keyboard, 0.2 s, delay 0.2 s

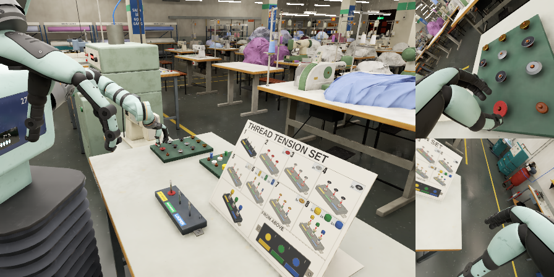R -155 111 293, 0 100 0, 99 0 -15, 81, tips 13 -10 103, 18 89 104, 3 90 105. L -213 479 1166, 1 100 2, -41 2 -91, 34, tips 13 -16 105, 20 -62 105, 6 -62 105. Base. Camera 1336, 0 37 93, 100 1 0

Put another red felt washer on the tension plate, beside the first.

R> a1
